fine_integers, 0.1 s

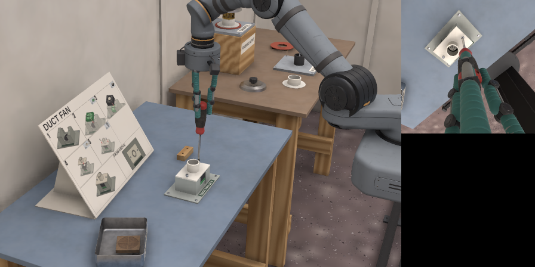R 634 -83 1058, 0 0 -100, -2 -100 0, 31. Base. Camera 2 1384 1792, 35 -82 -45, -91 -40 2
63441,-8298,105785,31373,-383,57,3107,0,0,0

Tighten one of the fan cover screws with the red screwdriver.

63476,-8000,105485,30197,-8488,38,0,4,4,-1
